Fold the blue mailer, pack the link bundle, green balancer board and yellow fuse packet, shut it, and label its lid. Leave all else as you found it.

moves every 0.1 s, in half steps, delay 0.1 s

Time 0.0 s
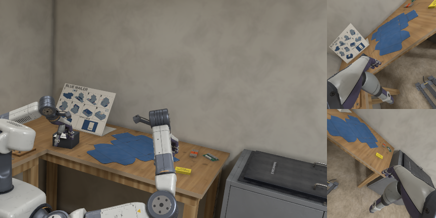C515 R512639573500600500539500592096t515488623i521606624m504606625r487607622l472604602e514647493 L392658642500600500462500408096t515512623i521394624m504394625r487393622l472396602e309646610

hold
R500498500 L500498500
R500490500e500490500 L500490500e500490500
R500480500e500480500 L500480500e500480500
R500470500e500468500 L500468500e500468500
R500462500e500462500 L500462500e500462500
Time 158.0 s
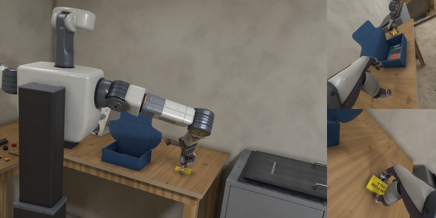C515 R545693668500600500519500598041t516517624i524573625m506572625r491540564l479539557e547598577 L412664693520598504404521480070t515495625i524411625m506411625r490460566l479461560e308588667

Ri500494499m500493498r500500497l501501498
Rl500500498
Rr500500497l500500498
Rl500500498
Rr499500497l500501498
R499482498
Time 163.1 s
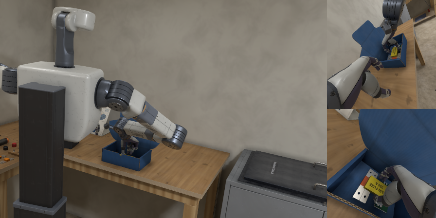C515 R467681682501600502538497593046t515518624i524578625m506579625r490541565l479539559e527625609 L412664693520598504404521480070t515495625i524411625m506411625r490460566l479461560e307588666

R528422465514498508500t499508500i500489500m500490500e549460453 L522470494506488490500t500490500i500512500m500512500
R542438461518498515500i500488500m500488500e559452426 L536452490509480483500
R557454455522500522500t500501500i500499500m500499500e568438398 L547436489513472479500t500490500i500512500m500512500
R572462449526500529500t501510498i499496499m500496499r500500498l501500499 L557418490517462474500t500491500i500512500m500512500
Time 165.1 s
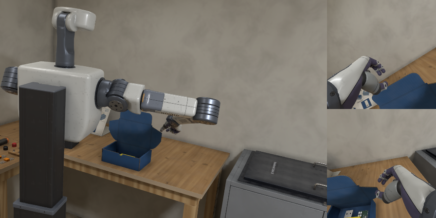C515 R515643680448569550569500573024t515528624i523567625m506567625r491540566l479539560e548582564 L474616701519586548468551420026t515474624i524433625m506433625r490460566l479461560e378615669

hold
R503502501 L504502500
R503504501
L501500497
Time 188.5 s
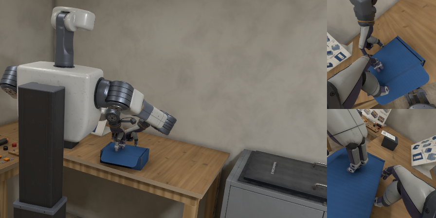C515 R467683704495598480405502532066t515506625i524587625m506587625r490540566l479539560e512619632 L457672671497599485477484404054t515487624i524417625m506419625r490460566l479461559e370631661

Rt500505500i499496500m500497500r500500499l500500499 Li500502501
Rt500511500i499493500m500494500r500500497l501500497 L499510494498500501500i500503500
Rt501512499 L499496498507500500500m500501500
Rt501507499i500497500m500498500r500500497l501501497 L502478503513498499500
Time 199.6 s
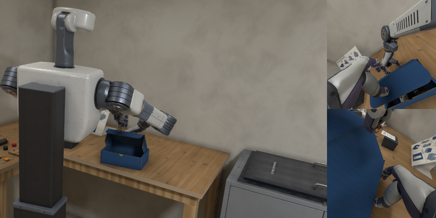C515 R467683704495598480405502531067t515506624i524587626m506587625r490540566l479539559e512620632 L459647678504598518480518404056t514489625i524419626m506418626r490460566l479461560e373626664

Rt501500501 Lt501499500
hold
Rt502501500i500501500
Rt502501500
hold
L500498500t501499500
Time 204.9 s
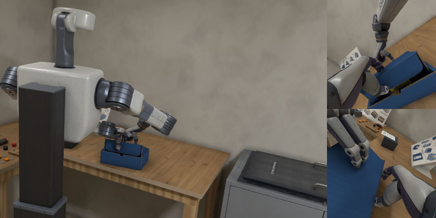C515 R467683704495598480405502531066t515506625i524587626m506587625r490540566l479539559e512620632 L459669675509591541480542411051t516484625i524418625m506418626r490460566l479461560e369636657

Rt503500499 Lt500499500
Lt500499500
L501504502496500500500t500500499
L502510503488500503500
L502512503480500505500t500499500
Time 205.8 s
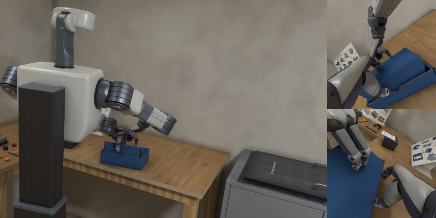C515 R467683704495598480405502531066t515506624i524587626m506587625r490540566l479539559e512620632 L459671675506597525478525406059t515491624i524418625m506416625r490460566l479461560e369635658

L499506494467500508500m500502499
L498504492466500509500t500492500i500503500m500504499r500500499l500500499
L497504488463500508500t500490499i500505499m500506499r500500497l501500497
L497508488463500508500t500490499i500507499m500506499
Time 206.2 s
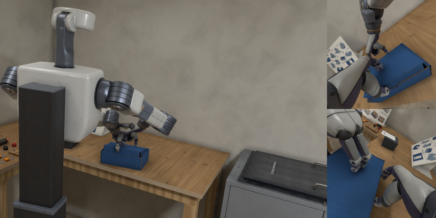C515 R467683704495598480405502531066t516506625i524587626m506587625r490540566l479539559e512620632 L458671673501600504478504403055t515487624i524417626m506416625r490460565l479461559e370635658

Rt502501500 L499518491465500507500t500492499i500507500m500506500r500500497l501499497
Rt501500500 L500518496474500506500t500506501i500500501m500500501r500500499l500500499
Lt500509501i500496500m500497501r500500502l500500503
Ri499500500
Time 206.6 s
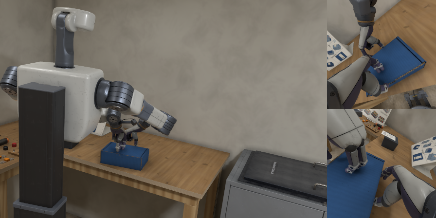C515 R467683704495598480405502531066t516506625i524588625m506587625r490540566l479539559e512620632 L458674671497599484478484404046t515482624i524421626m506421625r490460562l479461556e371635657

Lt500504500i500496500m500498500l500500502
Rt501501500 Li500496500r500500502l500500501
R503488501 L498494501m500499500
R514452504 L494470501i500496500e498486513
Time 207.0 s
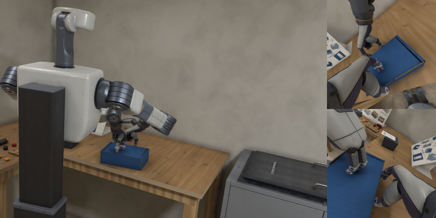C515 R467683704495598480405502531066t515506625i523588625m506587625r490540566l479539559e512620632 L458674671496599483478483404054t515488624i524419625m506419625r490460566l479461559e371635657

R524418505t500508500i500492500m500492500 L486444504t500491500i500509500m500508500e492478521
R532410500503500501500t499511500i500488500m500488500 L468432505505502497500t500488500i500512500m500512500
R536424490503500501500t499511500i500489500m500488500 L446440506512504493500t500488500i500512500m500512500
R541448478504502500500t499510500i500488500m500488500 L414454511524506486500t500499500i500501500m500501500
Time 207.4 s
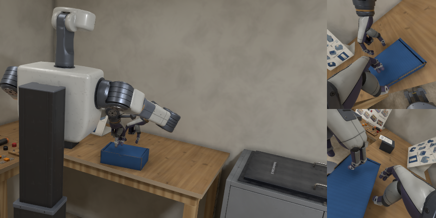C515 R472668704495598481405502531049t515515625i523578626m506578625r490540566l479539559e519613630 L454664672498599485477485404038t515479625i524426625m506427625r490460566l479461560e366632661

R543466470506502499500t500510500i500495500m500495500 L386466516533508481500t501490498i499505499m500504499r500500498l500500499
R547484461508504498500t500503500i500494500m500495500 L366478516538510478500t500497500i500504500m500503500r499500500l501500500e321496491
R549488457508504498500t500504500i500496500m500497500 L354482516541510478500t501490498i500506500m500506499r500500499l500500499e304484474
R551492456510504497500t500508498i500495499m500496499 L352488512539506484500t499503501i501499501m500500501e309474454
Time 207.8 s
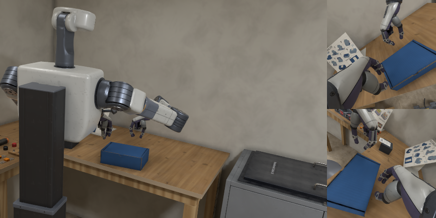C515 R481662698496599486406501533031t515524625i523570626m506570625r490540566l479539559e528611620 L431657676511599508472511405026t516472624i523432625m506432625r490460565l479461559e333631659

R551492456510502497500t500501500i500499500m500499500 L356494515542500492500t500495499i500502499m500503499e327466439
R551494456508502498500t500499500 L357502517540494502500t499504501i500500501m500499501r500500501l500500501e348460431
R551492456508504498500t500498501m500500501 L360510517540488509500i500501500e374460428
R551494456508504498500 L360516517540482516500e399462430
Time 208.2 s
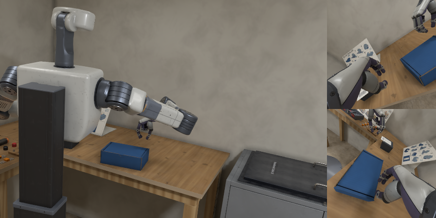C515 R490660690498600491406501535026t515527624i523567625m506568625r490540566l479539559e535610611 L406655679516593532473536411022t515470624i524433625m506434625r490460565l478461559e308626650

R551492456510504497500 L361520519540476521500e419466434
R551492456510502497500 L361522519540472525500e436472438
R545494462508502498500 L377522516536476523500e453474451
R526496478 L424514509522484515500e473484474
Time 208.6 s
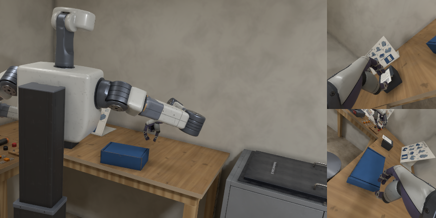C515 R501659681500600499407500537026t515526625i523568626m506567626r490540566l479539559e542605595 L374659684495580560480558421026t515474624i524433625m506433626r490460566l478461560e288617634

R509500492 Le492496491
hold
hold
hold
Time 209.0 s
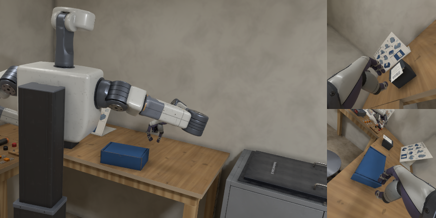C515 R503658679500600500407500538026t515526625i523568626m506567626r490540566l479539559e543604594 L367660686489575565481562424026t515474624i524433625m506433626r490460566l478461560e287617633

hold
R499498498
R497496499
hold
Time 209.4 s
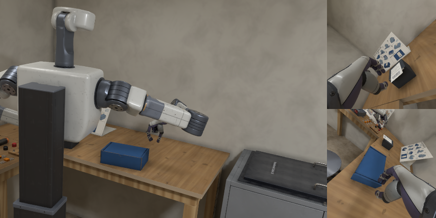C515 R503658679500600500407500538026t515526625i523568626m506567626r490540566l479539559e543604594 L368660685489575565481562424026t515474624i524433625m506433626r490460566l478461560e287617633

hold
hold
L500524512512506488500t500497499i500501500m500502499
L499548522523512475500t501493499i500503500m500504499r500500498l501500498
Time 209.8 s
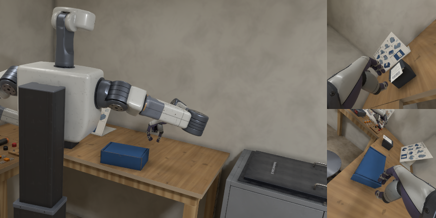C515 R503658679500600500407500538026t515526625i523568626m506567626r490540566l479539559e543604594 L368661686491574567482564426025t515473624i524433625m506433625r490460566l478461560e287617633

L497564527528514469500t500498500i500501500m500502500r499500500l501500500
L498560529527514470500t500495499i500502499m500502499r500500499l500500499
L502552536520510479500t500502500i500499500m500499500r500500501l500500501
L505540541513508486500
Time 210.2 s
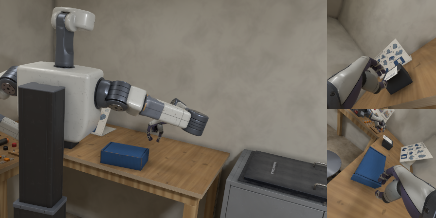C515 R503658679500600500407500538026t515526625i523568626m506567626r490540566l479539559e543604594 L368672693510561578489579440018t515468623i524436625m506436624r490460565l479461559e289622630

L508526546t500499500i500501500m500501500r500499500l501500500e521514520
L508516546t500502501i500499501m500499501r500500501e518508522
L506512543t500498500i500501500m500501500r500500499e517506520
L504508535t500498500i500504500m500504500r500500501
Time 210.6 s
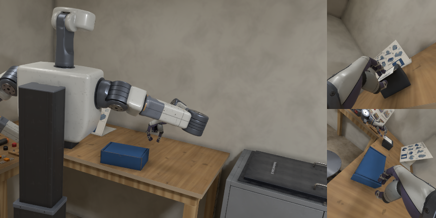C515 R503658679500600500407500538026t515526625i523568626m506567626r490540566l479539559e543604594 L370677702514559580490581442021t515470624i524435626m506435625r490460566l479461559e292624634

L503504521t500496500i500506500m500505500l500500501
Lm500504500
Lt500497500i500505500m500504500
Lt500497500i500506500m500505500
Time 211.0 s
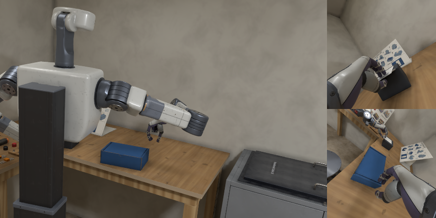C515 R503658679500600500407500538026t515526625i523568626m506567626r490540566l479539559e543604594 L371677704514559580490581442011t515466624i524441626m506441625r490460567l479461560e293625635

Lt500497500i500506500
Lt500497500i500501499m500499500
Lt499497500
Lt499500500i499504499m500502499r500500499
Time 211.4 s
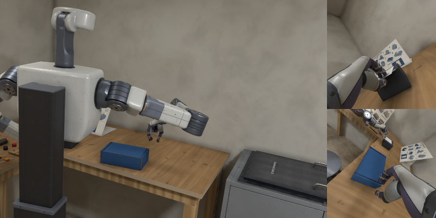C515 R503658679500600500407500538026t515526625i523568626m506567626r490540566l479539559e543604594 L370677704514559580490581442006t515463624i524443625m506442625r490460567l479461560e293624635

L500500500t500497499i499507499m500505499r500500498l500500499
Lt501492497i498509498m500507498r500500497l500500497
Lm500505498r500500497
Lt501491497m500505497r500500497l501500497
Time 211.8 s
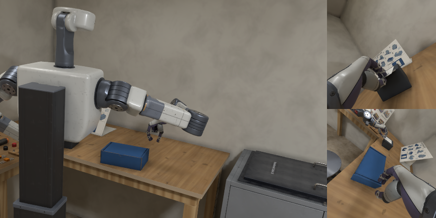C515 R503658679500600500407500538026t515526625i523568626m506567626r490540566l479539559e543604594 L371677704514559580490581442003t515462624i524445626m506444625r490460564l479461558e293624635

Li498508497m499506497r500500497l501499497
Lr500500497
Lr500500497l500500498
Lr500500497l500500498
